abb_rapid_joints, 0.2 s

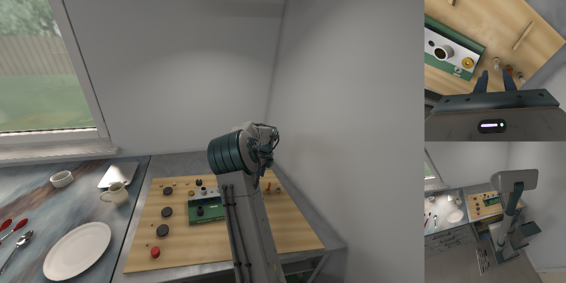R joints -18 37 -56 90 32 70 101, 565 -172 1028, 0 0 -100, 59 -81 0, 32. Torso joints 501. Base. Camera 14 137 1539, 87 -13 -48, -14 -99 0
MoveAbsJ [-18.1,37.2,-55.7,90.0,31.9,70.3,100.8], vmax, fine, tool0;
g_MoveTo 32.3;
Set_torso [500.5];
Set_base [0.0,0.0,0.0];

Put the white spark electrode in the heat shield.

MoveAbsJ [-17.0,38.1,-54.9,90.2,32.6,69.1,99.7], vmax, fine, tool0;
